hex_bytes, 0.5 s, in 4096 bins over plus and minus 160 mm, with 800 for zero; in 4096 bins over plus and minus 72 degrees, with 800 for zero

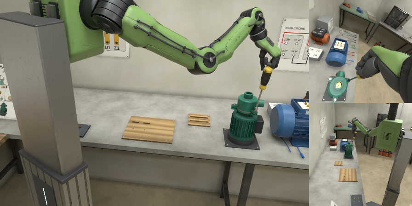R 466 379 1068, -2 98 19, 89 11 -44, 0, tips 15 41 125, 24 51 126, 7 53 125, -10 40 66. Base. Camera 767, 1 46 89, 100 -2 0

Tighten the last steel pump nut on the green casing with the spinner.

7D67EF80773CB2396FFFF81082B7E97F57E37EF7F87F87F78018087A5800800800
